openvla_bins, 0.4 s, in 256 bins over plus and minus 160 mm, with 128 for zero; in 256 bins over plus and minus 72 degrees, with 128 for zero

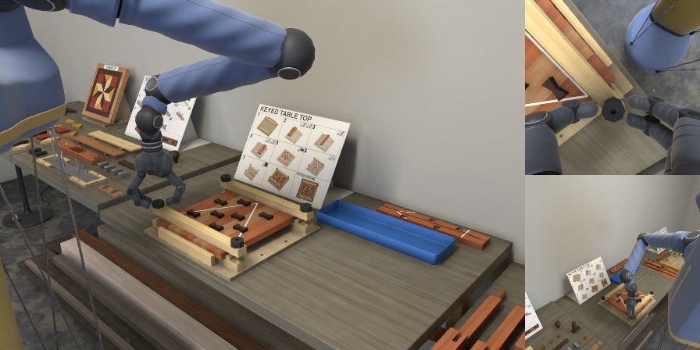R -314 90 1505, 2 93 37, -100 3 -2, 42, tips 0 -33 158, 15 32 160, -15 32 160. Base. Camera 724, -2 -93 -37

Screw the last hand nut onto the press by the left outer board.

128 127 130 126 63 101 71 128 128 128 128 128 128 128 128 128 128 128 128
